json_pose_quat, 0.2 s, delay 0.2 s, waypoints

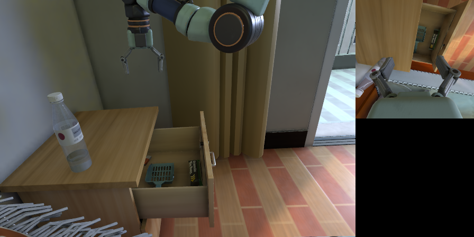R 191 -367 438, 4 -8 -100, -95 30 -6, 96. Base. Camera 398 298 616, -38 -80 -46, -88 47 -9
{"arm": {"position": [0.191, -0.367, 0.438], "rotation": [0.007, 0.588, -0.808, 0.044], "gripper": 0.096}, "base": [0.000, 0.000, 0.000]}

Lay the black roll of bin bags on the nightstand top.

{"arm": {"position": [0.191, -0.367, 0.405]}}
